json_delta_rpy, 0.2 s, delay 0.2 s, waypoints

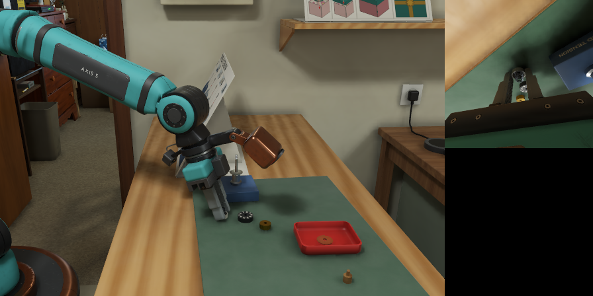R 770 -106 26, 35 -5 -94, 14 99 0, 24. Base. Camera 901 -863 450, -16 92 -35, 99 17 0

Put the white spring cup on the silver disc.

{"arm": {"position": {"x": -0.7, "y": 0.8, "z": 0.3}, "rotation": {"roll": 0.0, "pitch": -0.1, "yaw": 0.0}, "grip": 0.17}, "base": {"forward": -0.7, "left": 0.0, "turn_left": 0.0}}
